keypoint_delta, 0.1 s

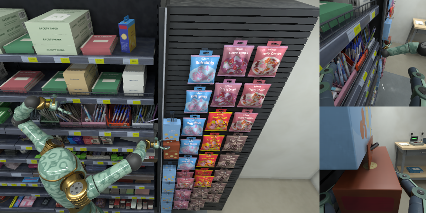R 69 941 796, 100 3 4, 4 -2 -100, 43, tips 0 -29 96, 0 25 97. L -472 629 782, 88 39 27, 28 3 -96, 83, tips 0 50 96, 0 -49 97. Camera 2102, 1 62 79, 100 -1 0

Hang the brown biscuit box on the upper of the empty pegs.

R499503500501500487500500516t500511498i500479495 L500500500500500500500500500
